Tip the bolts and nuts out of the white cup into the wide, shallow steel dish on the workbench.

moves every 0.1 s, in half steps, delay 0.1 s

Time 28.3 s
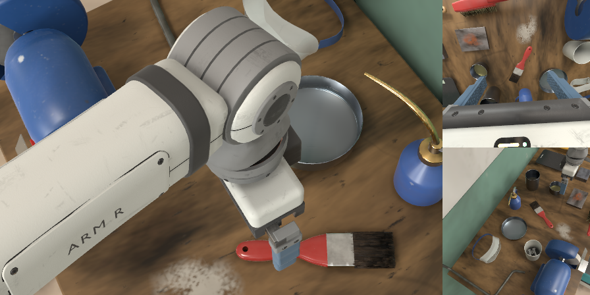C563 R492646306499600500452500588110e426575240

hold
R499504504500502503500
R499510512500504507500
R499524524500510513500
R499538537501516521500
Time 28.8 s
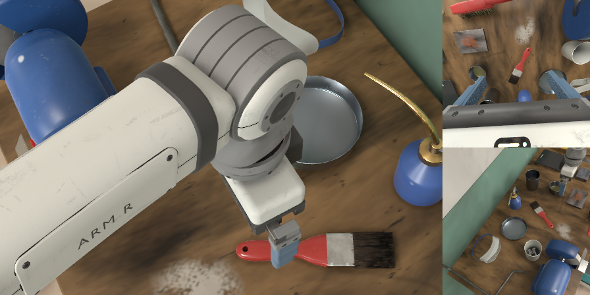C563 R492648308495600500455498589110e429577243

R496548548502520527500
R497552553501522528500
R496556555500524530500
R497558553501524531500
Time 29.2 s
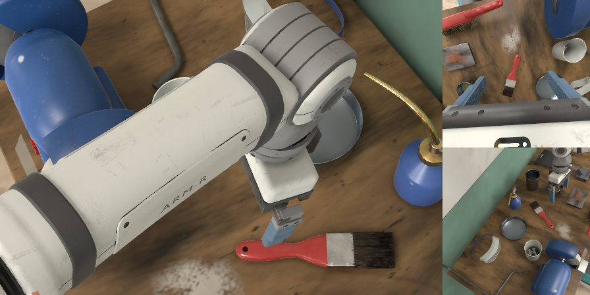C563 R491657317478598502468491594110e437581250

R497560553501522531500
R497558553502522530500
R494558554502522530500
R495558552502522530500
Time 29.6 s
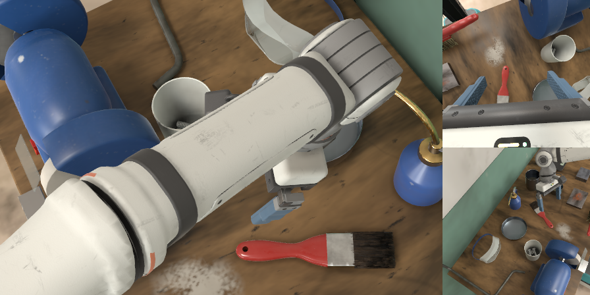C563 R490670329458590508487485598110e448591260

R495560552502524530500
R497558550500524530500
R495556549500522530500
R496554548502522530500
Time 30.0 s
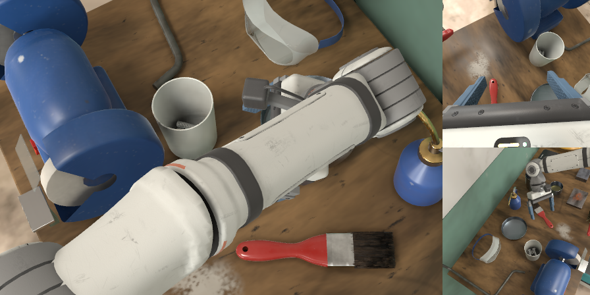C563 R489682339441579516507485599110e458603268

R493554545502524530500
R492552544502524530500
R488548541502524530500
R489546537501522531500
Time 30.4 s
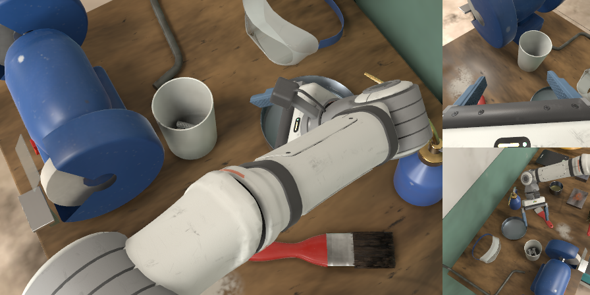C563 R488693349430565528526487596110e465615274

R489540534501522531500
R488538531502524530500
R485532526502522527500
R485526519501520526500
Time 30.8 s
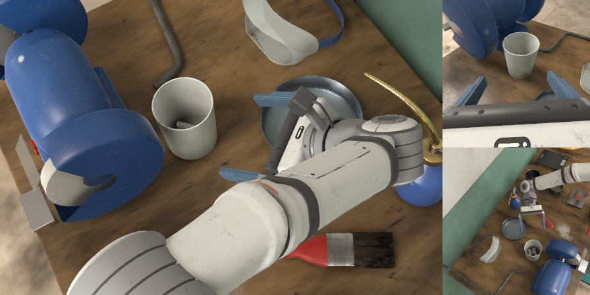C563 R485702356423549541544494590110e470625278

R489518514500516520500
R493512510500510513500
R495504504501504506500
hold
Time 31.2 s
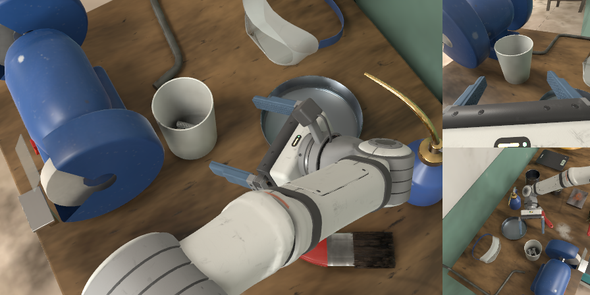C563 R483705358421538549553500585110e472629279

hold
R499500502
R486508509
R470518520
R448530531
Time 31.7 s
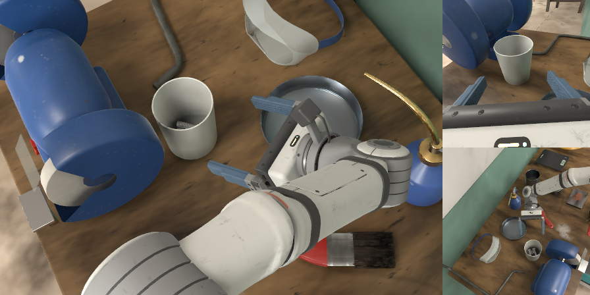C563 R482706359422538549553500585110e471629280

R437536540502502501500
R436538541
R441536538
R448530531
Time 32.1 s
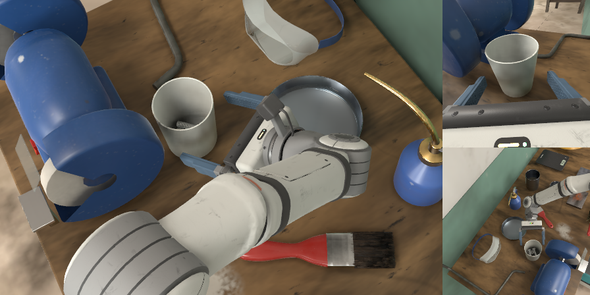C563 R471713366422538549553500585110e467631285

R459524524500500500488
R472516517
R481510511
R491504506
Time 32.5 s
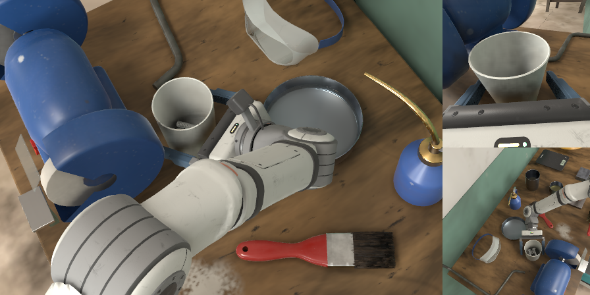C563 R462718372422538549553500585102e463633290

hold
hold
R500498500500500500460
R500500500500500500460
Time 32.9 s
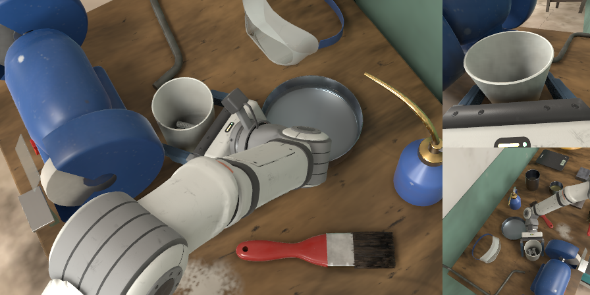C563 R461719373422538549553500585098e462633290

R500500500500500500460
R501500498500500500490
R501500498500500500490
R500500500500500500490
R500500500
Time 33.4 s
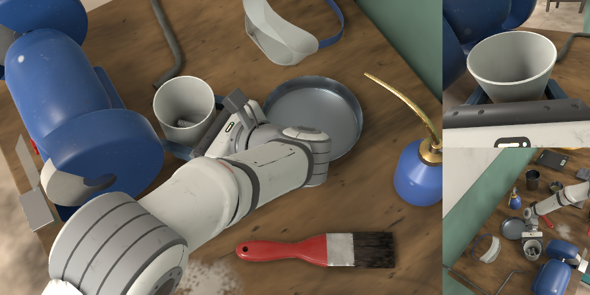C563 R461719372422538549553500585083e462633290

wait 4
R503488502
R509474504
R517452508
R521440509
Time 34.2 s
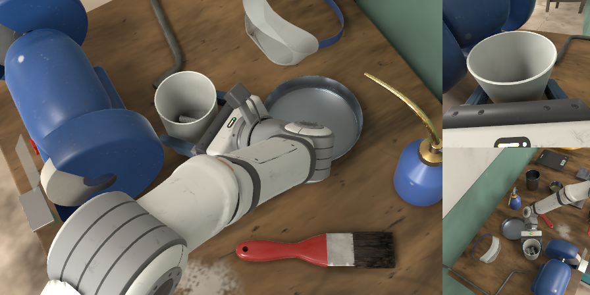C563 R462716373422538549553500585083e462632290

R520446510
R516462509
R506482505500500500500
hold
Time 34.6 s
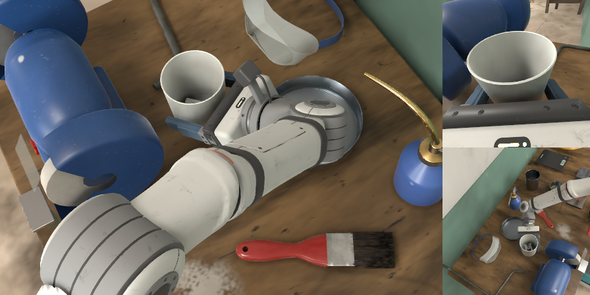C563 R466706375422538549553500585083e462629288

hold
hold
R504498498496502502500
R508496496492506504500
R514492495485512506500
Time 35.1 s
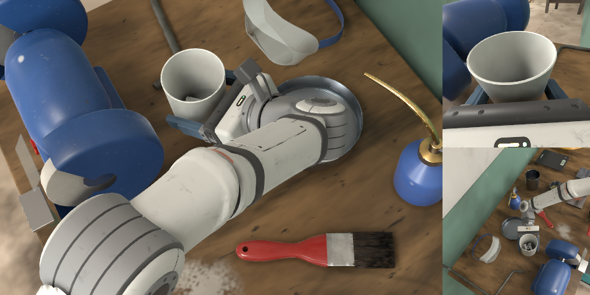C563 R466706375422538549554501584083e462629288

R516490492477516510500
R520490490475520513500
R523490490473520515500
R523492487473520515500
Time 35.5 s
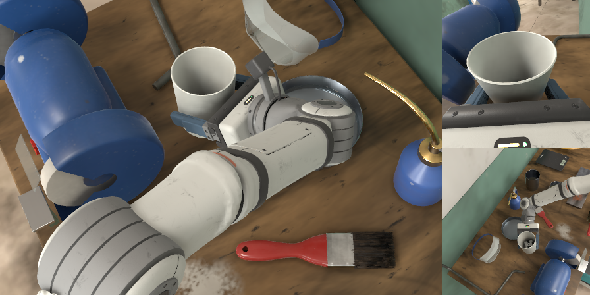C563 R470704374425540553563519575083e463626285

R521492486473520515500
R519492485474520518500
R521492486475520519500
R519496485477520520500
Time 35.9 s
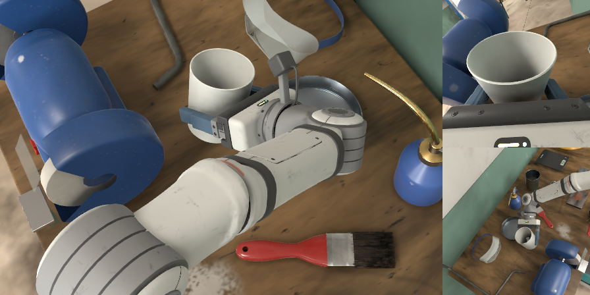C563 R474703371427542555569538562083e464624283

R518496483477520520500
R517496485476520522500
R517498485477520523500
R515500484479520524500
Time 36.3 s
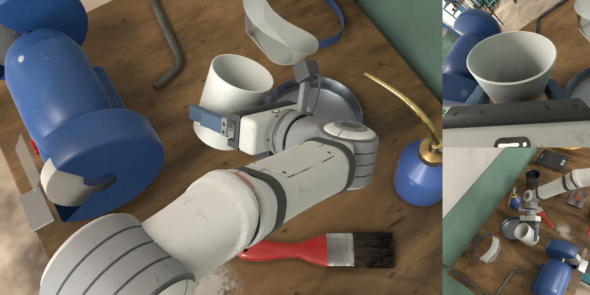C563 R478702368430540558569560541083e466622280

R516500482480518523500
R513500483482518524500
R512504484481518525500
R512506484482518527500
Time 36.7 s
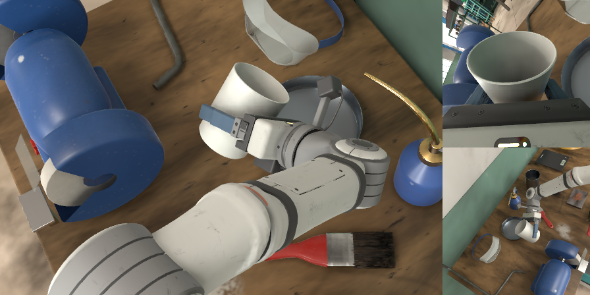C563 R481702365431537562563574525083e468622278

R511506483485518523500
R507504488488514519500
R503502492493508512500
hold
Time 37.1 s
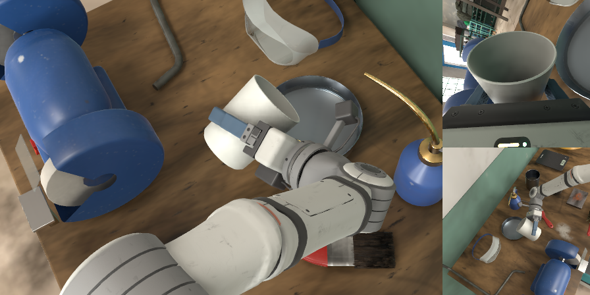C563 R483704362433533566551585509083e469622276

R501500498
R500498497500500500500
hold
R500498500499500502500
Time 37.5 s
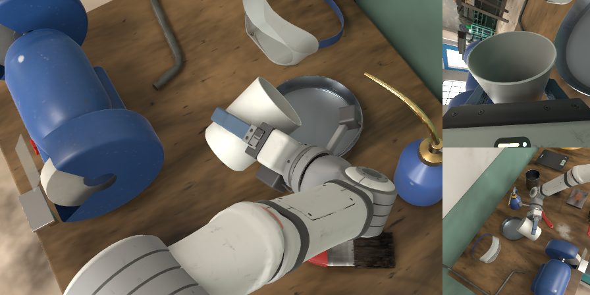C563 R483704361433532567549587507083e470622276

R500500503496502505500
R498502506494506511500
R500504510490510520500
R500506513487512527500
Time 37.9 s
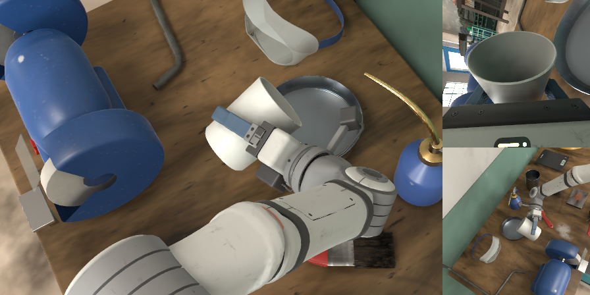C563 R483704362433531568545589503083e470624277

R503506515486514532500
R504504518484514533500
R507502518487514533500
R508502516488514531500
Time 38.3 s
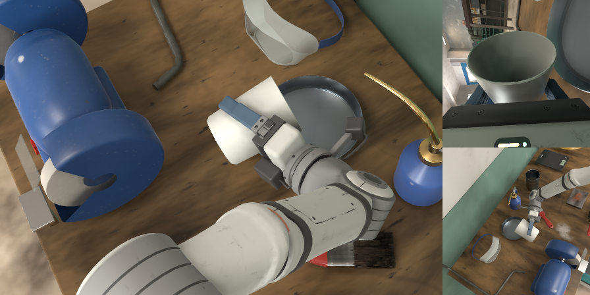C563 R484705365434524571526596491083e471627278

R507498513491512528500
R506496512491510526500
R507494510493510522500
R507492510494510521500
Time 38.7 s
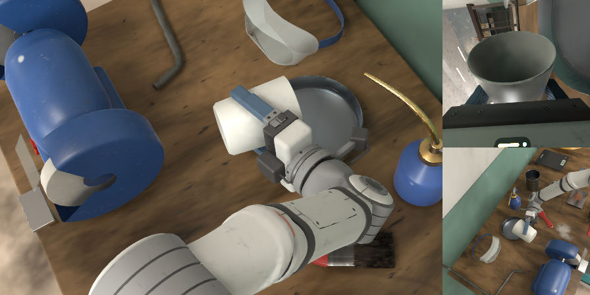C563 R486706368436515575502598482083e473632280

R507492508495508519500
R507492508495506516500
R507492508495506516500
R507490508497508518500
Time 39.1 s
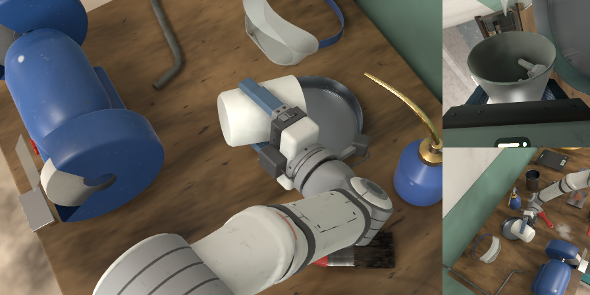C563 R487704370439510578488597478083e473633280

R508490506497508518500
R510490507497508518500
R510490507497508518500
R510490507497508520500
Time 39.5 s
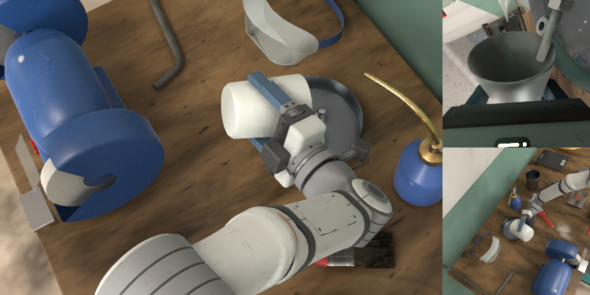C563 R489702372442505581476594477083e473633280

R511490509496508522500
R514490508497510523500
R512492507498508519500
R506494505499506512500
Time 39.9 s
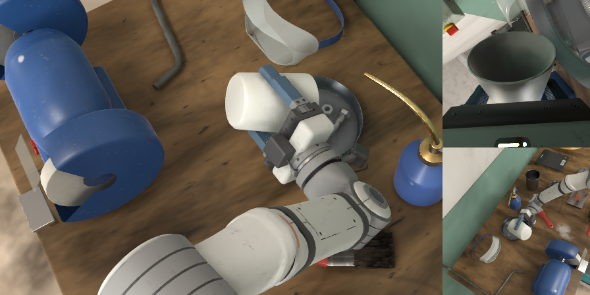C563 R491701373447498585460589477083e473634281

R503498502498502506500
hold
R500500500500500500500
hold
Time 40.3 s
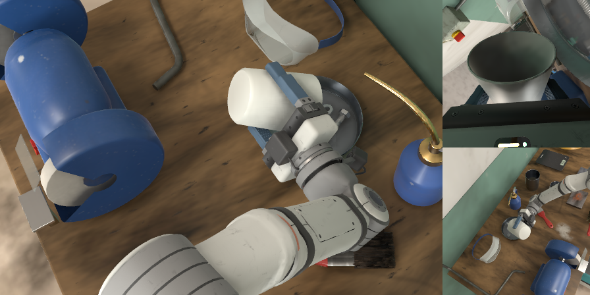C563 R492700374449496586455586477083e473635281

hold
R495498496501500496500
R490498493501498488500
R484496488503496477500
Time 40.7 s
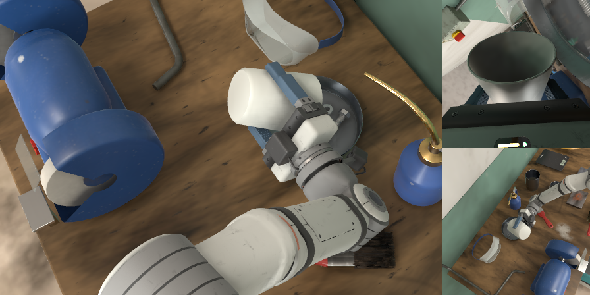C563 R492700374449496586456587477083e473634281

R481496485504494468500
R479496484505494464500
R478498486506492462500
R477498487508490460500
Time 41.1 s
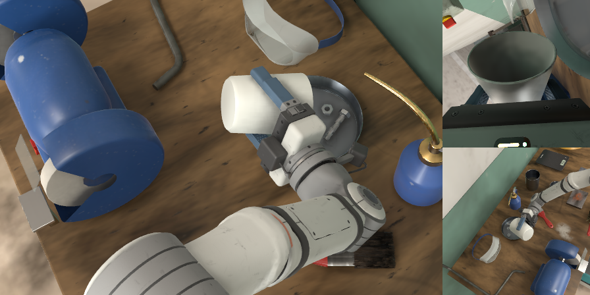C563 R489699371446505584475594478083e472629279

R479498491508490460500
R480500493506488462500
R482500494506488462500
R482502497508486463500
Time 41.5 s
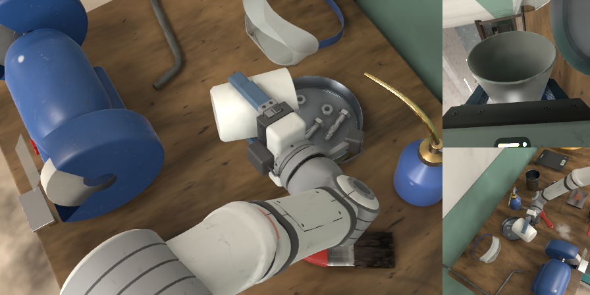C563 R484699369443516581504598483083e469623278

R483500499510484465500
R484500501511484466500
R486500502513484467500
R488502503513482467500
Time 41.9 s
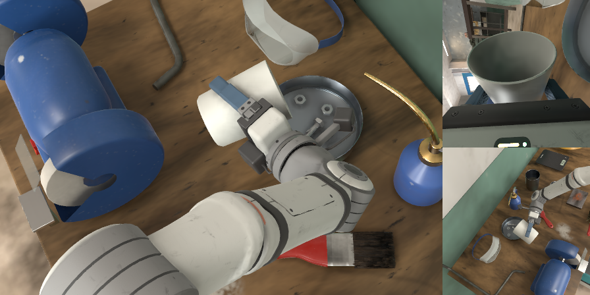C563 R481700369440527575533594493083e466619278

R488502506513480467500
R488502506514480468500
R486502505516478469500
R486502505518478471500
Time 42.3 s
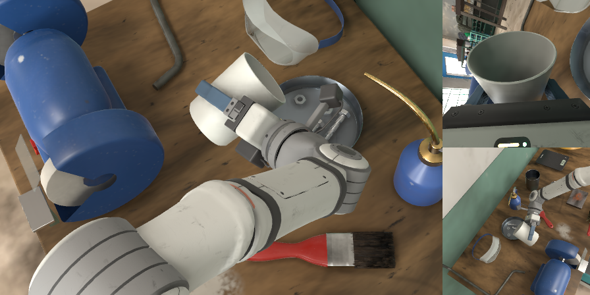C563 R478700370437534570552585506083e465619279

R487502507519478472500
R487504507518476473500
R487504507518476473500
R488504509519476475500
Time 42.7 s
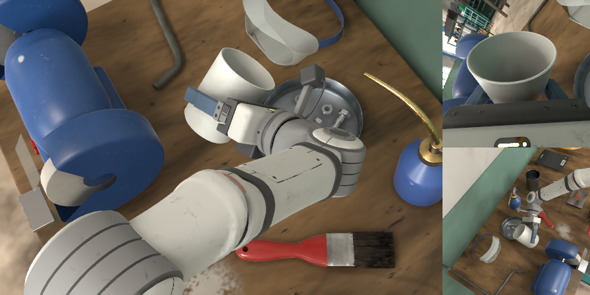C563 R475701371434538564566571526083e463620281

R487504507521476476500
R488506506523476477500
R488506506524476478500
R486506505525476481500
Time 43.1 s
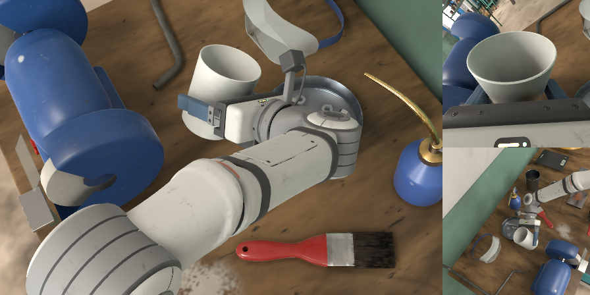C563 R473702373430541558571553547083e463622283

R486508505525476481500
R486510505526476482500
R486510505527476481500
R488512503529478482500
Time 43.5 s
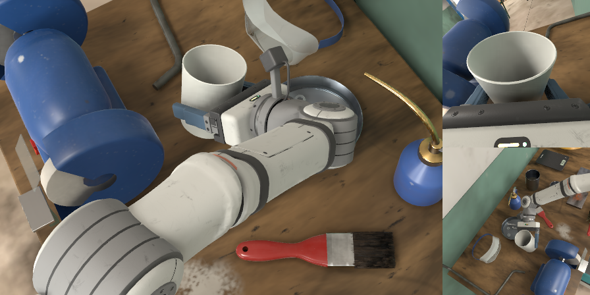C563 R470704374426541553566530569083e463626286

R484516501529478485500
R480526500531480486500
R476538499528482486500
R472550494519488492500
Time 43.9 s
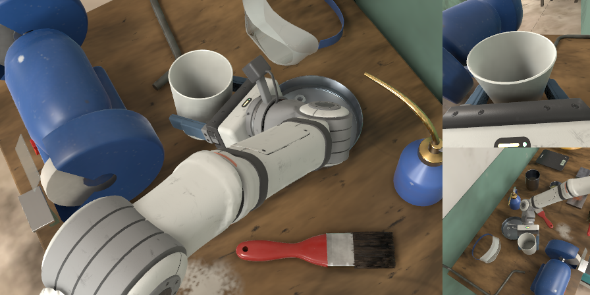C563 R467708374423539550557509581083e463629288

R476552492
R483540492
R492524494
R497510498
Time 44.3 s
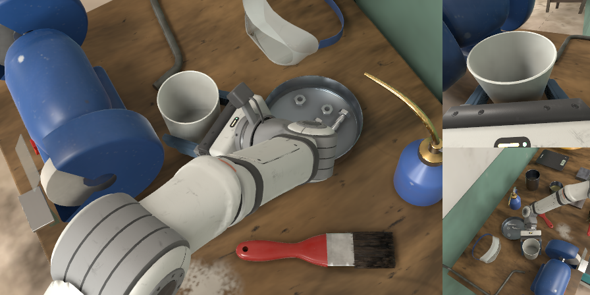C563 R462717373422538549553500585083e463634290

hold
hold
R498500499500500500527
hold
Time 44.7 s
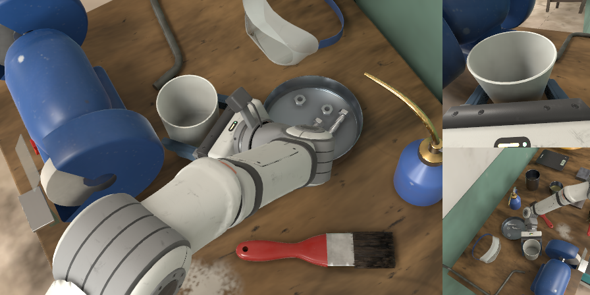C563 R462719373422538549553500585083e463634290

hold
hold
hold
hold
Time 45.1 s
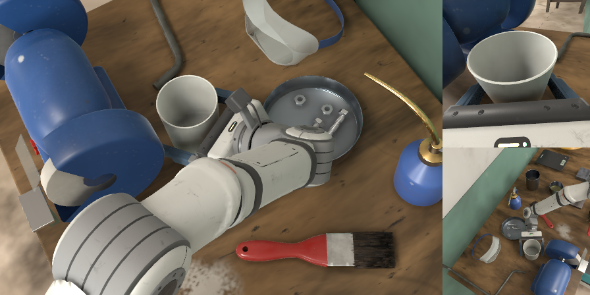C563 R462719373422538549553500585110e463634290

R501498498
R509494494
R520486487
R538474476
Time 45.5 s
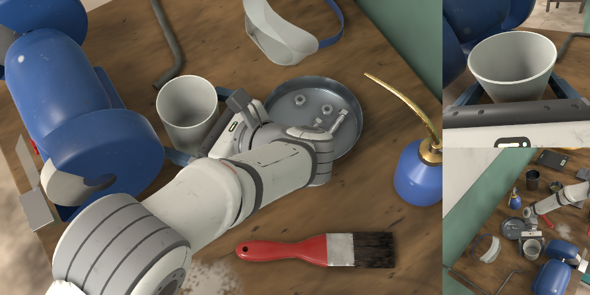C563 R462718372422538549553500585110e463634290

R550464468
R558454464
R559450462
R556444463
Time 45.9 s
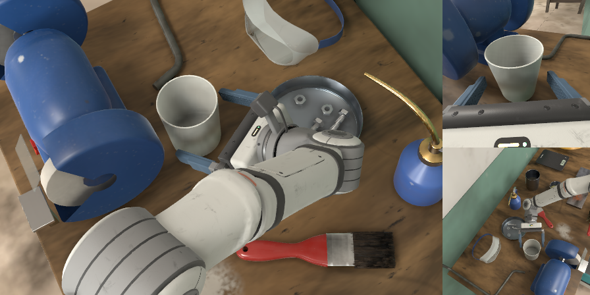C563 R472712366422538549553500585110e467631285

R552442465498500499500
R545442471
R535446477
R521460486
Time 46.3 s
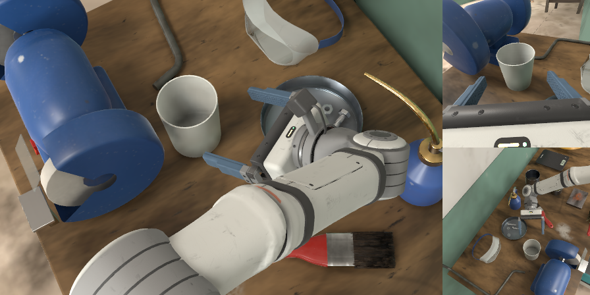C563 R484699359422538549553500585110e471625277

R512474491
R505488496
hold
hold
